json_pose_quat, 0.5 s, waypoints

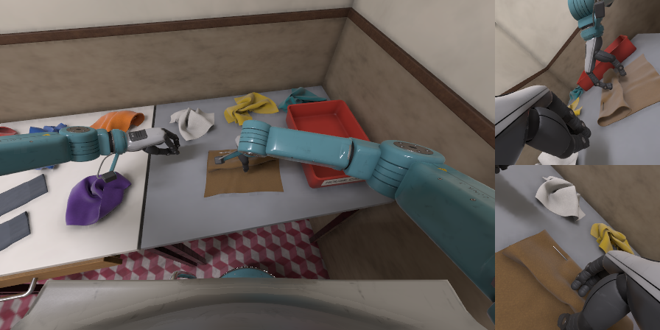R 489 11 33, -12 -2 -99, 98 16 -12, 39, tips 15 20 124, 21 74 125, 4 74 125. L 503 227 78, 25 -35 -90, -43 80 -43, 0, tips 13 -40 124, 22 -48 125, 4 -50 125. Base. Head 0 57. Camera 143 0 555, 54 0 -84, 0 -100 0
{"right": {"position": [0.489, 0.011, 0.033], "rotation": [0.038, -0.647, -0.760, 0.046], "gripper": 0.039, "thumb": [0.015, 0.020, 0.124], "index": [0.021, 0.074, 0.125], "middle": [0.004, 0.074, 0.125]}, "left": {"position": [0.503, 0.227, 0.078], "rotation": [0.078, -0.243, 0.945, -0.205], "gripper": 0.000, "thumb": [0.013, -0.040, 0.124], "index": [0.022, -0.048, 0.125], "middle": [0.004, -0.050, 0.125]}, "base": [0.000, 0.000, 0.000], "head": [-0.001, 1.000]}

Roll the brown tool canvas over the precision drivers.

{"right": {"position": [0.490, 0.010, 0.040], "rotation": [-0.007, -0.665, -0.747, -0.007], "gripper": 0.053, "thumb": [0.016, 0.011, 0.124], "index": [0.021, 0.083, 0.125], "middle": [0.004, 0.083, 0.125]}, "left": {"position": [0.504, 0.227, 0.078], "thumb": [0.014, -0.044, 0.123], "index": [0.023, -0.050, 0.125], "middle": [0.004, -0.049, 0.125]}}
